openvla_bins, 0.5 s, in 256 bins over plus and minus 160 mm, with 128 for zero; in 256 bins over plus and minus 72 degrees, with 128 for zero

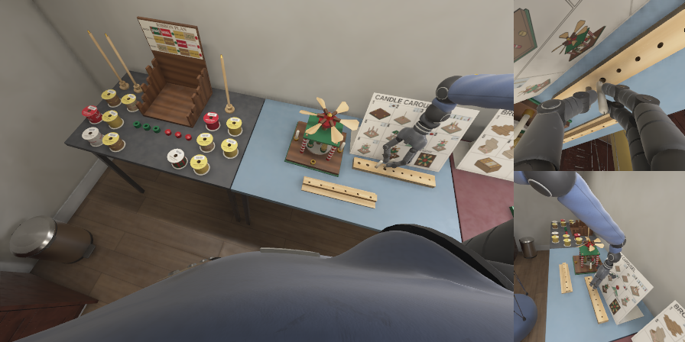R 610 -45 996, -25 67 70, 56 69 -46, 3, tips 0 -14 176, 15 13 178, -15 10 178. Base. Camera 931, -1 -48 -88

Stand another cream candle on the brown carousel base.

96 59 107 131 135 132 0 128 128 128 128 128 128 128 128 128 128 128 128
